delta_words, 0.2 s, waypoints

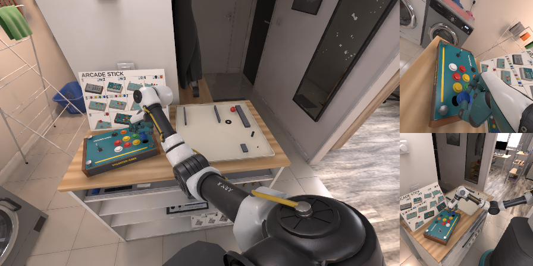R -245 511 531, 0 100 0, -99 0 13, 10, tips 18 29 107, 18 63 108, 7 45 63, -10 42 56, -22 42 51. Base. Head -38 42. Camera 611, 1 69 73, 100 -2 0

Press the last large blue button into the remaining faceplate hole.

R down 13 near 2 tipaway 0 close 10t501505498i501495497m500499500r500500500l501499500 B500500500 E500500
